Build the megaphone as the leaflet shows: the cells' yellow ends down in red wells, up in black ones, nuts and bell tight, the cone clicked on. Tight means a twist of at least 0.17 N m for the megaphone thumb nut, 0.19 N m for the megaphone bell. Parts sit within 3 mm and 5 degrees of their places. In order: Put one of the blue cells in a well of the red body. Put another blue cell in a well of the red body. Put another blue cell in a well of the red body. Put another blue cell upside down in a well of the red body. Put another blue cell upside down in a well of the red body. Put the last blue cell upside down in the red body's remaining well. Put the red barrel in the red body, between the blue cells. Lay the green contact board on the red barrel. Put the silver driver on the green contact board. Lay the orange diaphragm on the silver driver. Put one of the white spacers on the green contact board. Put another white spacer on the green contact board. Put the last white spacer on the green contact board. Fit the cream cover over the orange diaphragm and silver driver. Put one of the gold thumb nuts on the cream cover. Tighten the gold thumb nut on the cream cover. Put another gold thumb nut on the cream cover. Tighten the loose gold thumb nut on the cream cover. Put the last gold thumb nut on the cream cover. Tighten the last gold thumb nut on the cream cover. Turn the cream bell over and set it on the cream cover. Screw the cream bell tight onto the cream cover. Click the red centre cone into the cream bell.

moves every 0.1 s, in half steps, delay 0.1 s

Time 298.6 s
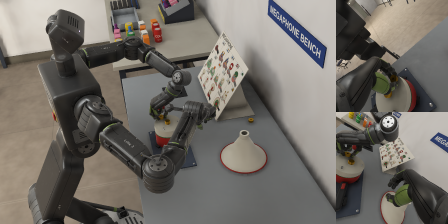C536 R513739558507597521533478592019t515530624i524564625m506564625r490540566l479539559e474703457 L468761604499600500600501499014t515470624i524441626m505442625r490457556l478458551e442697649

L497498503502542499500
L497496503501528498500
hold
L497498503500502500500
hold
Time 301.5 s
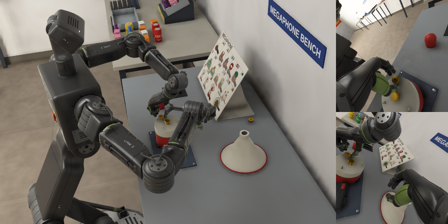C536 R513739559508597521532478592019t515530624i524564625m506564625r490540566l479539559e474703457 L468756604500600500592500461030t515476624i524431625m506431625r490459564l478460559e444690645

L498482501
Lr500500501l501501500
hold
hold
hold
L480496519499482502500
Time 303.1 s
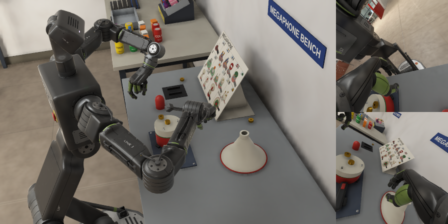C536 R513739559507597521533478592019t515530624i524564625m506564625r490540566l479539559e474703456 L440748637500599489578507562030t515476624i524431625m506431625r490460566l479461559e394689689

L436486574495432505500e356508525
L437486572493432504500e354510510
L437488572493432504500e357508494
L437488572495434505500
L437488572495434503500
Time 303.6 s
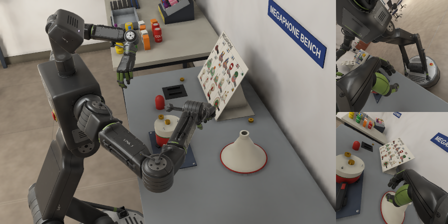C536 R513739559508597521532478592019t515530624i524564625m506564625r490540566l479539559e474703457 L423745656505599484525514596030t515476624i524431625m506431625r490460566l479461559e354691690

L437486572495432503500
L437486572495432505500
L437488570495432505500
L438488568495432505500
L438486568495434505500
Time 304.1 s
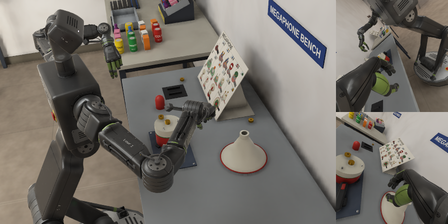C536 R513739559508597521532478592019t515530624i524564625m506564625r490540566l479539559e474703457 L406742676512598484462520590030t515476624i524431625m506431625r490460566l479461559e325696677

L441486565495438505500
L453490551497450503500e457516459
L467494537498464501500e469512469
L484496521499480502500
hold
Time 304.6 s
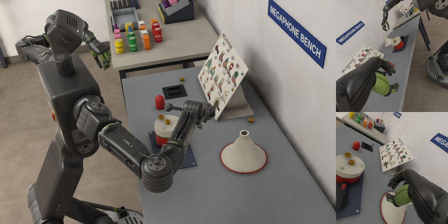C536 R513738559508597521532478592019t515530624i524564625m506564625r490540566l479539559e474703457 L394740690517598486424522562030t515476624i524431625m506431625r490460566l479461559e314698667

hold
hold
hold
hold
L501498496
hold
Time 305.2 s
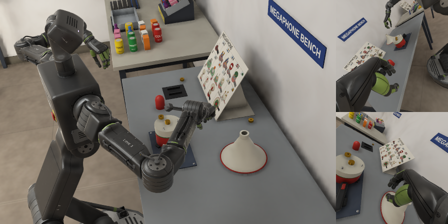C536 R513738559508597521532478592019t515530624i524564625m506564625r490540566l479539559e474703457 L394740690516598487424521561030t515476624i524431625m506431625r490460566l479461559e314698667

L503498497
hold
hold
hold
B500500495
B500500482
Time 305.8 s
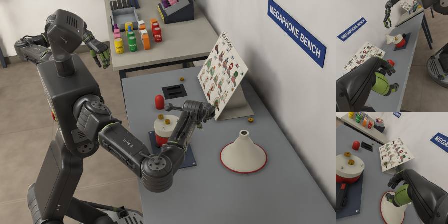C536 R513739558508598521533478592019t515530624i524564625m506564625r490540566l479539559e473703456 L395740690516598487424521562030t515476624i524431625m506431625r490460566l479461559e314698667

B500501465
B500501450
B500501440
B500501438
B500501444
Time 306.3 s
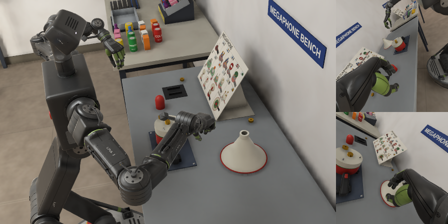C536 R510738536511597519549478584019t515530624i524564625m506564625r490540566l479539559e453703443 L418740687513598484437521575030t515476624i524431625m506431625r490460566l479461559e335698679

L498498499 B500500456
B500500472
hold
hold
hold
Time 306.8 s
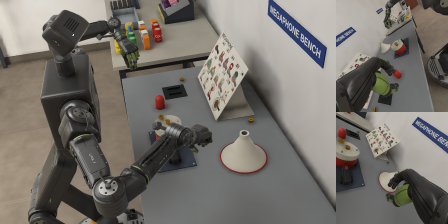C536 R507739524513597518557478579019t515530624i524564625m506564625r490540566l479539559e442703437 L430740683511598483444520580030t515476624i524431625m506431625r490460566l479461559e346698683

hold
hold
L527510514501482502500t500503500i500497500m500497500
L558524532503464505500t500506500i500494500m500494500
L583536545502450509500t500505500
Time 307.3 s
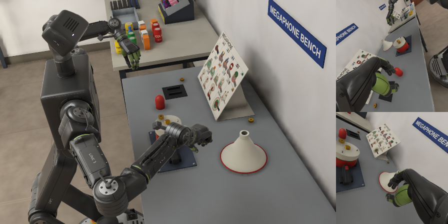C536 R507738525513597518557478579019t515530624i524564625m506564625r490540566l479539559e442703437 L435742687511598485434519572036t515479624i524428625m506428625r490460566l479461559e349697685

L599544556502440509500
L606548560504434509500
L606548560506432510500
L606546560506432510500
L606548560504434507500
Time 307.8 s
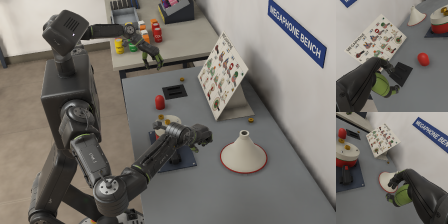C536 R508739525513598518557478579019t515530624i524564625m506564625r490540566l479539559e442703437 L463756703507600493403508523041t515481624i524425625m506425625r490460566l479461559e367694692

L607550558504434507500
L603552557506434510500
L601556556506436508500e624508503
L592562550507444506500
L563558534505462504500
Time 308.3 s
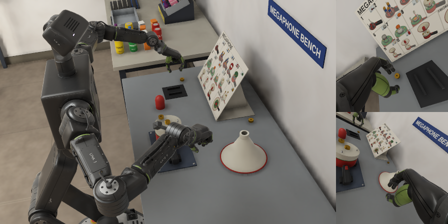C536 R508739525513598518557478579019t515530624i524564625m506564625r490540566l479539559e442703437 L490771719500600498406499466042t515481624i524425625m506425625r490460566l479461559e398696694

L529554516503480503500
L508530508
L499508502502498499500
hold
hold
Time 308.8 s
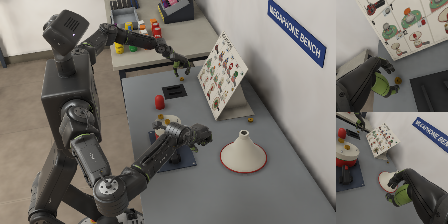C536 R507738525513597518557478579019t515530624i524564625m506564625r490540566l479539559e442703437 L494779722499600500410499457042t515481624i524425625m506425625r490460566l479461559e406699692

hold
L498512499500498500500t500494500i500505500m500504500
L497528503
L498532501i500505500m500504500
L498528501t500496500i500505500m500504500
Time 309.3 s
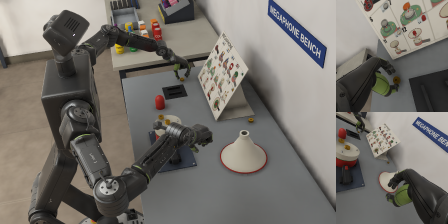C536 R508739525513598518557478579019t515530624i524564625m506564625r490540566l479539559e442703437 L494784722499600499410499457032t515476624i524430625m506429625r490460566l479461559e408701691

L498516499t500497500i500505500m500504500
Lt500497500i500505500m500504500
Lt500496500i500505500m500504500
Lt500496500i500505500m500504500
Lt500499500i500505500m500504500
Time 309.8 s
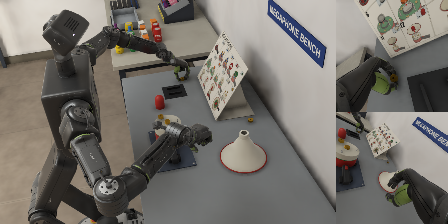C536 R508739525513598518557478579019t515530624i524564625m506564625r490540566l479539559e442703437 L494787722499600500410499457021t515472625i524436626m506435625r490460566l479461559e409702691

Lt500501500i500500499m500504500
Li500499500m500504501
Lm500505500
Lm500505500
Lt500496499i499502499m500502499
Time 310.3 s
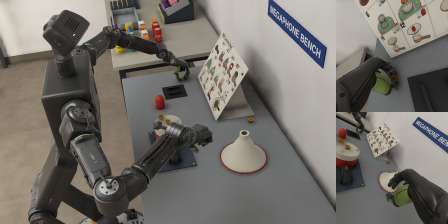C536 R508739525513598518557478579019t515530624i524564625m506564625r490540566l479539559e442703437 L494787723499600500410499457020t515474625i524436626m506441626r490460566l479461559e409702691

Lt500491498i499504498m500502498r500500499l500500499
Lt500490498i499504499m500502498r500500497l501500497
Lt501490498i500505499m500504498
Lt502489497i499506499m499505498r500500497l501499497
Lm499506498r500500497l501500497
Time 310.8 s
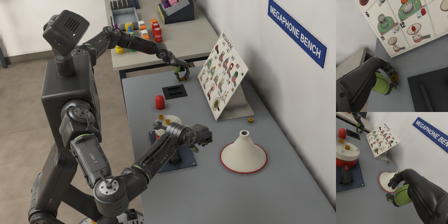C536 R508739525513598518557478579019t515530624i524564625m506564625r490540566l479539559e442703437 L494787723499600500410499457016t515471624i524437625m506441625r490460563l479461556e409702691

Lt502489497i499507498l500500498
Lr500500497l500500498
Lt501489497l500500498
Lr500499497l500499498
hold
